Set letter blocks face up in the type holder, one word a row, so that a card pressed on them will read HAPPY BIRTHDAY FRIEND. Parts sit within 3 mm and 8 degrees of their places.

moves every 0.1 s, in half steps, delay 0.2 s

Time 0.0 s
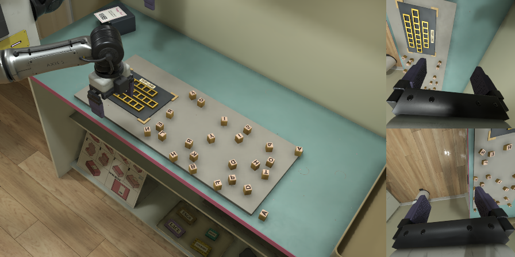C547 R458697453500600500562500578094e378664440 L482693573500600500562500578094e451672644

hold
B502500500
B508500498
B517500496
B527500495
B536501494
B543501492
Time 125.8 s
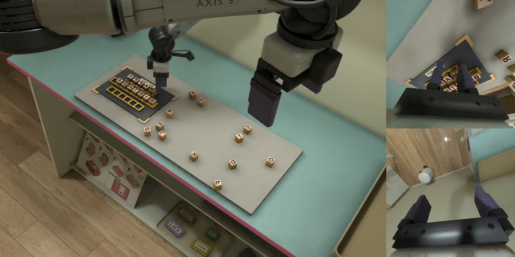C547 R537600359500600500574500567094e456567360 L495753538500600500521501402031e546646558

L581502487500460498500
L552504493500474500500
L530506496500486500500
L512510499500494500500
L502510500
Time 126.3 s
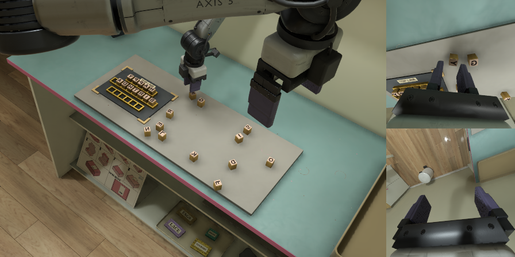C547 R537600359500600500574500567094e456567360 L515754536500600500552500415031e551638558

hold
hold
hold
L498508500500502500500
L500516500500504500500
L500526498
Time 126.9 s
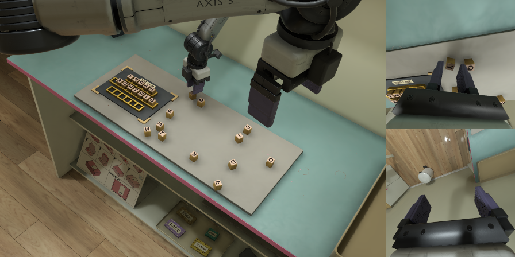C547 R537600359500600500574500567094e456567360 L515755535500600500553500415031e551639558

L500530500
L498526500
L500516500
hold
hold
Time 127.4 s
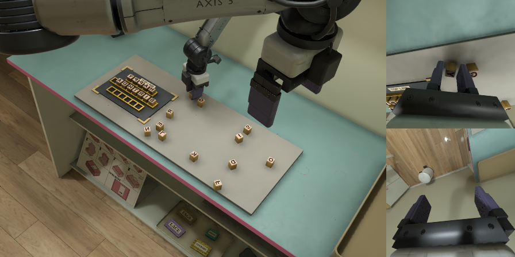C547 R537600359500600500574500567094e456567360 L515762536500600500551500414031e549644556

L500500502500500500469
hold
L500500500
hold
hold
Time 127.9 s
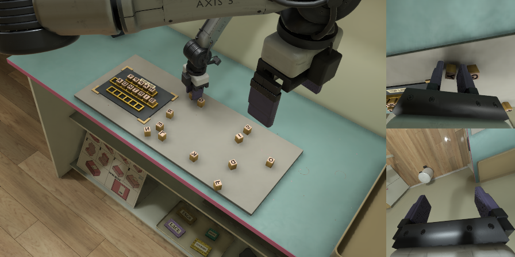C547 R537600359500600500574500567094e456567360 L515762535500600500551500414028e549644556

hold
hold
hold
L500486500
L500470500
L496450501500496500500
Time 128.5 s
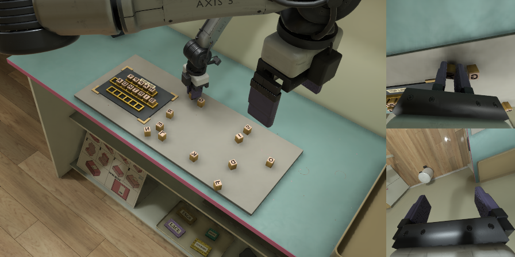C547 R537600359500600500574500567094e456567360 L515762535500600500551500414019e549644556

L488442503500488500500
L469454506500474500500
L449476509498458500500
L425494513500440500500
L410500519500428500500
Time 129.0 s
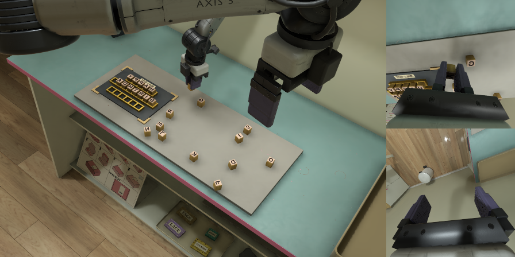C547 R537600359500600500574500567094e456567360 L509750536500600500566500425019e549637561

L396500521500424500500
L390500522500424500500e447544518
L388500521500424500500e439546520
L388500521500422500500e430542524
L388500523500422500500e423538528
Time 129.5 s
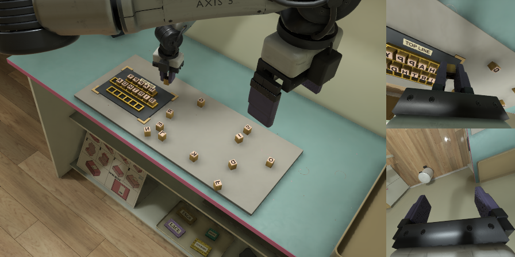C547 R537600359500600500574500567094e456567360 L482750542500600500599500483019e536647566

L390500522500422500500e416534528
L391500520500422500500e412528529
L396498521500424500500e412522527
L409498517500430500500
L427500515500440500500
